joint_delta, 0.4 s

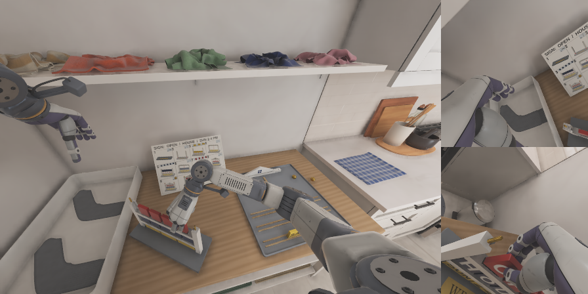R joints 48 26 -55 100 89 -83 -84, 446 -2 206, 20 25 -95, -74 67 2, 8, tips 15 36 124, 24 59 125, 6 59 125, -10 42 56, -22 42 51. L joints 94 43 -62 99 67 -98 49, 592 200 510, 0 0 -100, -100 0 0, 96, tips 15 12 123, 21 -106 124, 4 -106 125, -13 -107 122, -28 -104 102. Torso joints 867. Base. Head -22 35. Camera 132 -32 745, 76 -30 -57, -37 -93 0

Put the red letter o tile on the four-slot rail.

R492501497495494506490492t501511497i499495499m500495498r500500501l500500500 B500500500
